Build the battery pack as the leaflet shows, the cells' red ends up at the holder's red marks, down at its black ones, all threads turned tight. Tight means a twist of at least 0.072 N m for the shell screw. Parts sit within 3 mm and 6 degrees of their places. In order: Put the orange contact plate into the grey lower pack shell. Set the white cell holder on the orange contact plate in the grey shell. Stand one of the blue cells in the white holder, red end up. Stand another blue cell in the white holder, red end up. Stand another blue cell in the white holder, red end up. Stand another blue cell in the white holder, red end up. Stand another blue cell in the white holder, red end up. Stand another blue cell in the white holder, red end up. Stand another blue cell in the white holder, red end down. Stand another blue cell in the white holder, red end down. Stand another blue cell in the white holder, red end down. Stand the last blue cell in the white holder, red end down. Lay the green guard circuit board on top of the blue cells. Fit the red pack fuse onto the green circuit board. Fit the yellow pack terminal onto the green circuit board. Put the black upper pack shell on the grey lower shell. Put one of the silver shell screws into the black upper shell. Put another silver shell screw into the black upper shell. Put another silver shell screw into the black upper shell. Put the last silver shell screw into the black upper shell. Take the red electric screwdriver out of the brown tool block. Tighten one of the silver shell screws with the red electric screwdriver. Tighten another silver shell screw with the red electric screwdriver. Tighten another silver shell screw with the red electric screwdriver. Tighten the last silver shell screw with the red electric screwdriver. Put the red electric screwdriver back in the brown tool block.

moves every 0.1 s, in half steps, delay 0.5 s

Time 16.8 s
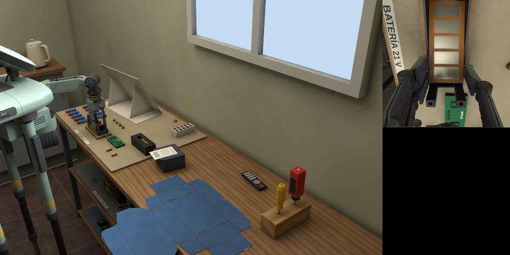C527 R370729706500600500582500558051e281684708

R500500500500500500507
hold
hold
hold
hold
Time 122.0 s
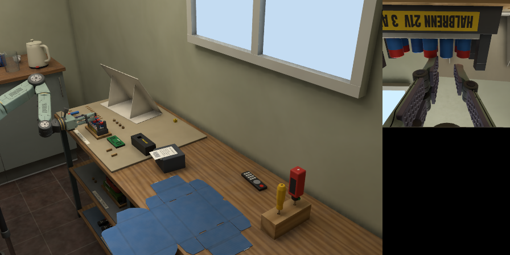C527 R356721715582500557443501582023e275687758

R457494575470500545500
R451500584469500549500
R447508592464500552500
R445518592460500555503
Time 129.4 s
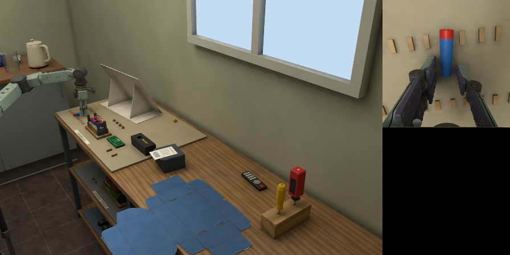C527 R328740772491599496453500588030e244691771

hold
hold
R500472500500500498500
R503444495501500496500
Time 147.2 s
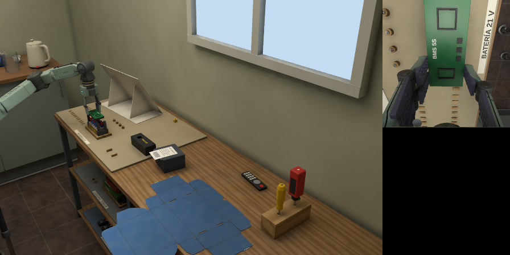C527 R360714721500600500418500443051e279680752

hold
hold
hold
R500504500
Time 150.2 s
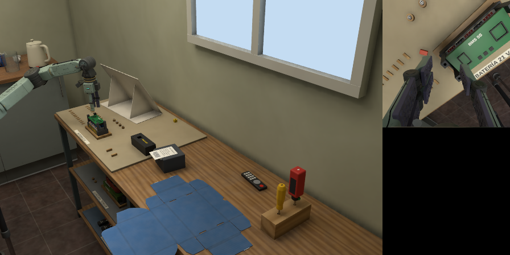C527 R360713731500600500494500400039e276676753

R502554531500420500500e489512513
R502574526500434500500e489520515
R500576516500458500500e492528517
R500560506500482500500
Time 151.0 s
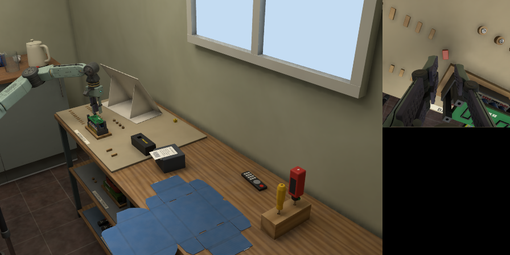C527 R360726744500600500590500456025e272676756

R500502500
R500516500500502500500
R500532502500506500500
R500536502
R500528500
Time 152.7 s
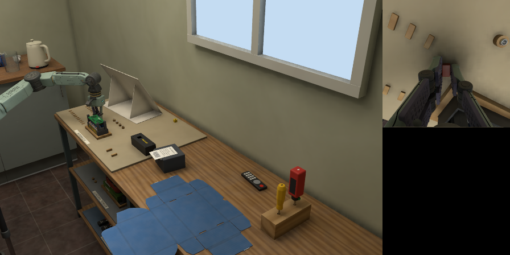C527 R360740744500600500591500458012e271684759

R500450498
R500420492502506500500
R500408485500512500500
R500408477500518500500
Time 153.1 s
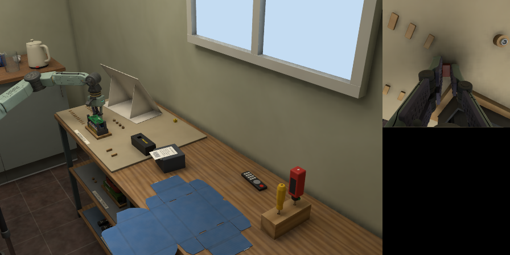C527 R360740744500600500591500458012e271684759

R498422469500522500500e507462478
R497434464500526500500
R498446459500528500500
R499462447500534500500
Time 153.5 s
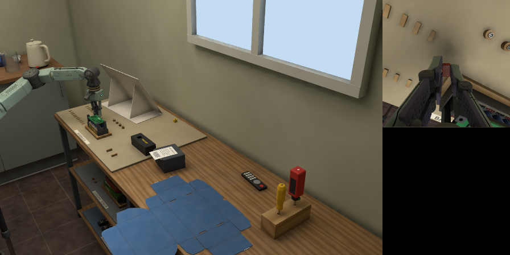C527 R360728743500600500589500455012e271679757

R499480438500538502500
R497504441500536502500
R497526449498528500500e508508498
R499542465498518500500
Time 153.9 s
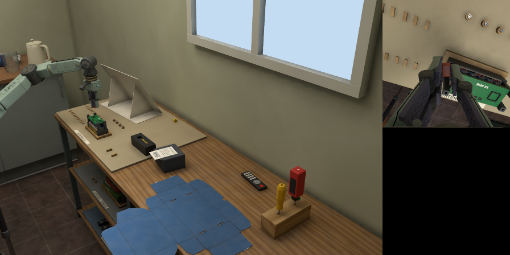C527 R360712737501600500581500441012e273671753

R499542482500510500500
R500528492
hold
hold
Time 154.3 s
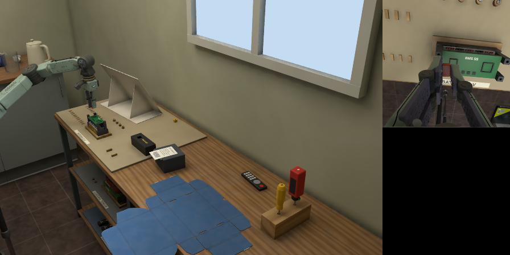C527 R360709725500600501563500423012e276670750

hold
hold
R500506502
R500510502
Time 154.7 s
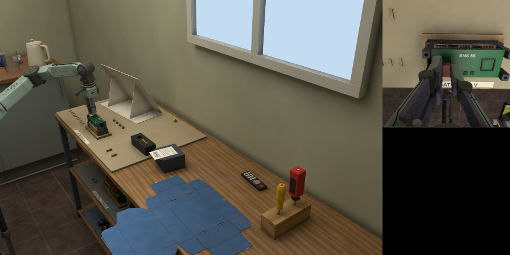C527 R360716721500600500558500419012e276673751

R500514502
R500514502
R500514500
R500512500
R500508500
hold
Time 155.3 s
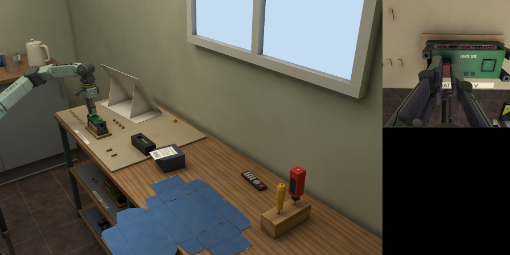C527 R360717721500600500558500419012e276674752

hold
R500498502498502500500
R502492501498504500500
R502498501500504500500
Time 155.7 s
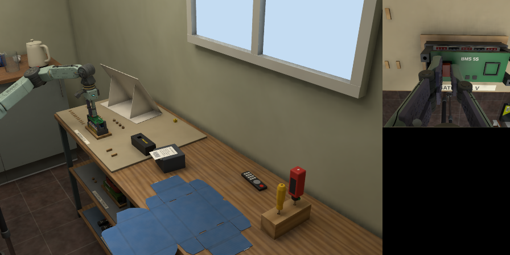C527 R360720721500600500558500419012e276675752

R500506500
R500510500
hold
hold
R500508500
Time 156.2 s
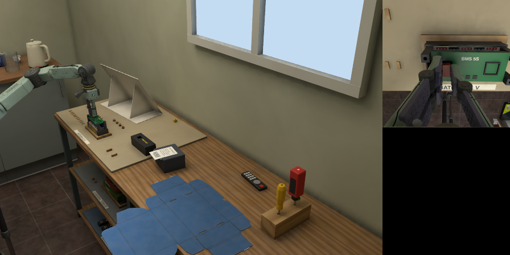C527 R360719722500600499557499418012e276675752

R500514500
R500520500e499502502
R500526500
R500528500
R500530502
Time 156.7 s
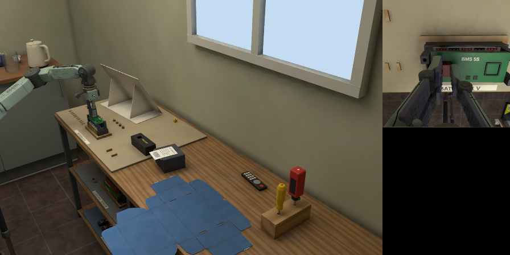C527 R360720722500600500557500418012e277676753

hold
hold
R500520500
R500510500
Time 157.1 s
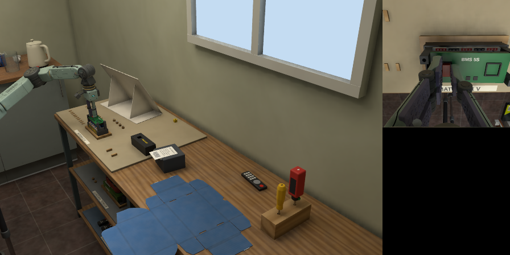C527 R360721721501600500557500417012e276675753

R500502500499498502500
R498494500
R498492499
hold
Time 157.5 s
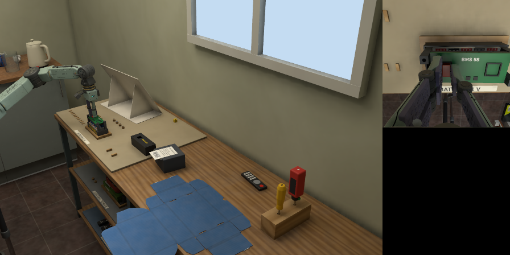C527 R360721721501600500556499417012e276676753

hold
hold
R500504500500498500500
R500508500500496500510
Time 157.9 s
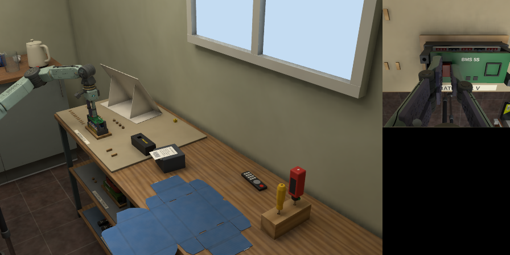C527 R360720721500600499557500418012e276676752

hold
hold
hold
hold
hold
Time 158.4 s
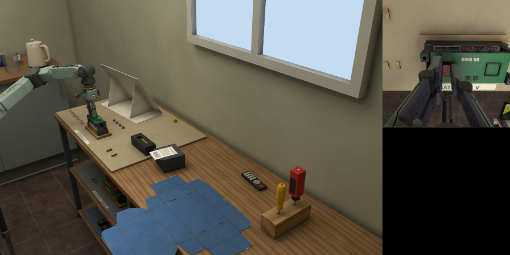C527 R359720721500600499558500418012e276675752

R500474502
R498450507e496474491
R478444534500502500503e472470505
R456456569500502500505
R441476595500502500500
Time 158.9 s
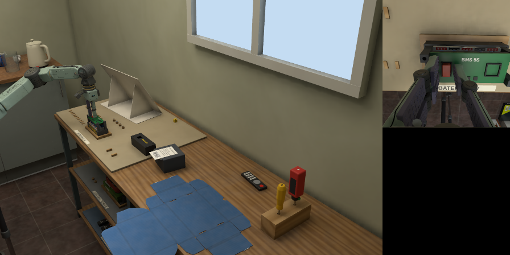C527 R360721721500600499559500419022e276676753

R435488603500502500504e424502542
R438498598500502500500e425504537
R441500593e432506532
R451502576500502502500e448508523
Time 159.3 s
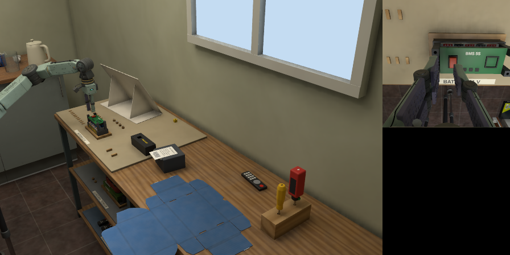C527 R357712726500600500558500419023e274672752

R464500554e462504514
R482500527
R494500510
hold
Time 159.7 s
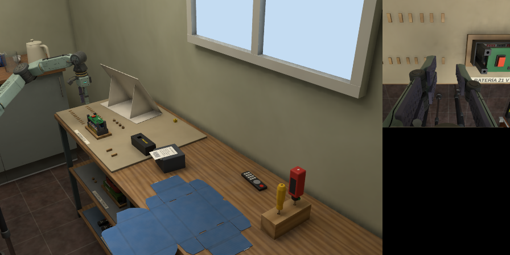C527 R343709746501600499557499418030e259672760

hold
hold
B500499500
B501496500
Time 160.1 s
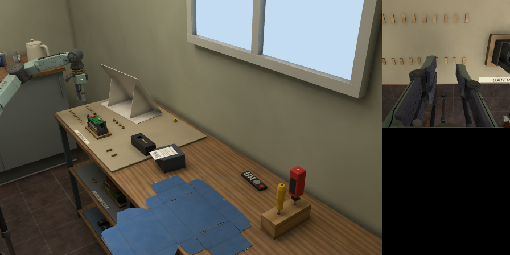C527 R337709756500600499556499417030e250673764

B502492500
B502489500
B502486500
B503483500
B504480500
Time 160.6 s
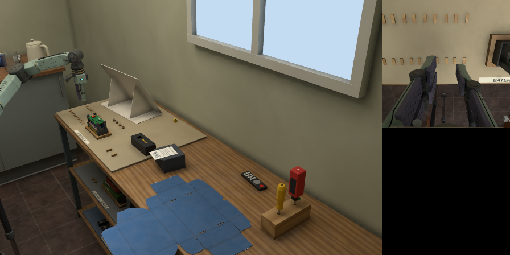C527 R337709756500600499556500417030e251673764

B505477500
B505474499
B505471499
B506469500
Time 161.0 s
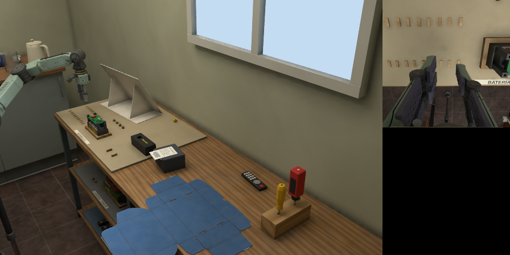C527 R342709754500600499556500417030e254673762

B506467500
B507465500
B507463499
B508461500
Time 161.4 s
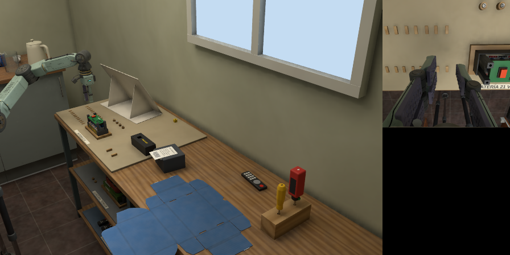C527 R351709749500600499556500417030e263673757

B508459499
B508457500
B508457499
B508455500
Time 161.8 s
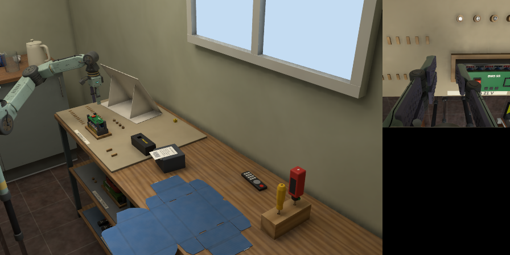C527 R364709742500600499556500417030e275673751

B509454500
B509453500
B509451499
B509452499
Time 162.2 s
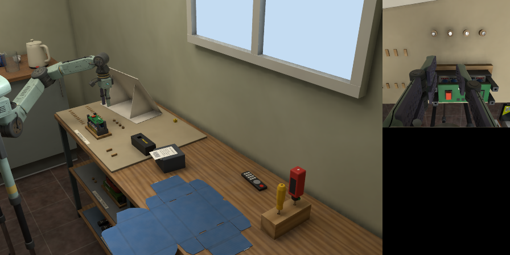C527 R379709734500600499556500417030e291673743

B509452499
B509453500
B509453500
B509454500
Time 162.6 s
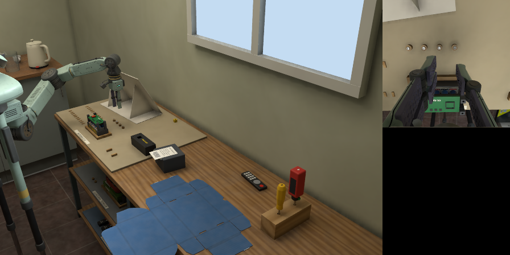C527 R397709725500600499556500417030e308673734

B508455499
B508455499
B508456499
B509457500
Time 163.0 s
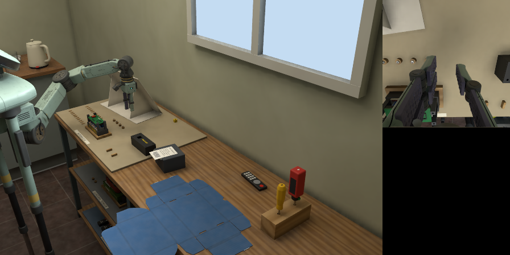C527 R415709715500600499556500417030e327673724

B508459500
B507462500
B507464499
B507465499
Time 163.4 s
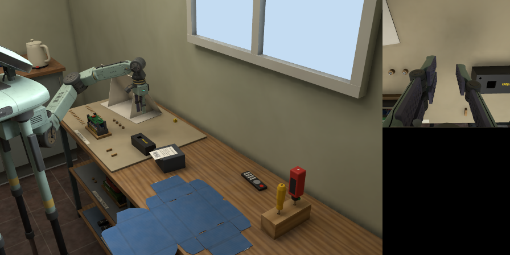C527 R432709706500600500556500417030e344673715

B506467499
B505470500
B505473500
B505475500
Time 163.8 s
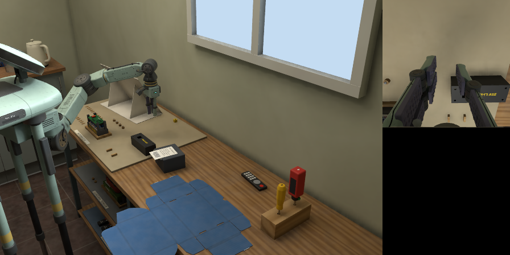C527 R447709698500600500556500417030e359673707

B505478500
B504482500
B503485500
B502487500
